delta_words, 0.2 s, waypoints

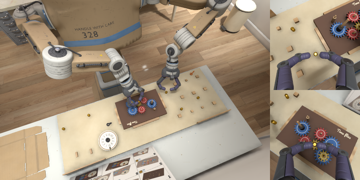R 9 772 309, 39 86 -33, -64 0 -77, 8, tips 0 -13 130, 0 11 130. L 170 780 383, -5 86 -50, -100 0 9, 22, tips 0 20 130, 0 -19 130. Base. Camera 1651, -2 90 44, 100 2 0

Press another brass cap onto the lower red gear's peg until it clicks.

R right 0 tipaway 0 close 8t500504498i500494497 L right 0 open 1t500500500i500500500 B500500500
